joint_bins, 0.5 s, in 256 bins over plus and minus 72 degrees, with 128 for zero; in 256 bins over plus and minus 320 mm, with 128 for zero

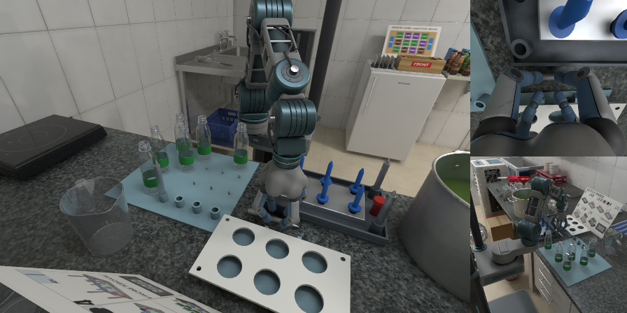R joints 6 -36 22 108 0 51 -14, 551 170 41, 0 0 -100, 72 69 0, 37, tips 0 -28 157, 28 0 158, 0 28 158, -28 0 158. Torso joints 543. Base. Camera 978 228 484, -77 -32 -55, -39 92 1

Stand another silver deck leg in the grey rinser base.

129 127 127 130 129 127 127 58 128 128 128 128 128 128 128 128 128 128 128 128 128 128 128 128
